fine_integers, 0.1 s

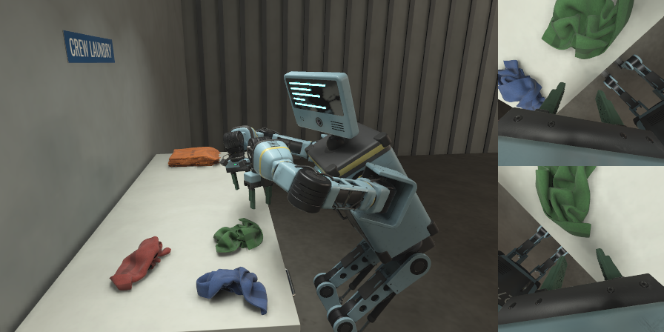R 497 -118 973, -17 11 -98, 84 -50 -20, 56. L 451 134 1001, 0 0 -100, -87 -49 0, 58. Base. Camera 571 1252 1489, -7 -95 -29, -100 8 -2
49700,-11848,97292,-25720,-14563,1423,5587,45074,13390,100109,-27099,15796,-15,5825,0,0,0

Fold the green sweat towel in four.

51861,-11216,95358,-24810,-13899,2177,5587,45072,13389,100110,-27105,15798,-14,5825,-16,15,0
